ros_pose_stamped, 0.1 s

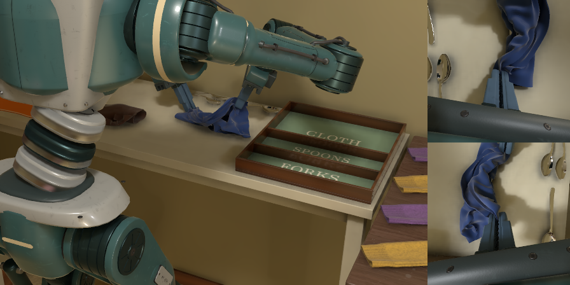R 496 -167 66, 3 43 -90, 97 22 13, 3. L 512 -22 18, -5 -47 -88, -92 37 -14, 2. Base. Camera -886 -650 719, 82 33 -46, 38 -93 1
right_pose: {position: {x: 0.4956, y: -0.1671, z: 0.0658}, orientation: {x: -0.598, y: -0.770, z: -0.184, w: 0.125}}
right_gripper: {position: 0.0035}
left_pose: {position: {x: 0.5118, y: -0.0223, z: 0.0184}, orientation: {x: 0.530, y: -0.813, z: 0.188, w: 0.153}}
left_gripper: {position: 0.0024}
base: {forward: 0.0000, left: 0.0000, turn_left: 0.000}

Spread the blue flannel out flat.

right_pose: {position: {x: 0.4997, y: -0.1627, z: 0.0652}, orientation: {x: -0.583, y: -0.780, z: -0.188, w: 0.127}}
right_gripper: {position: 0.0045}
left_pose: {position: {x: 0.5118, y: -0.0224, z: 0.0175}, orientation: {x: 0.530, y: -0.813, z: 0.189, w: 0.152}}
left_gripper: {position: 0.0030}
base: {forward: 0.0000, left: 0.0001, turn_left: 0.000}
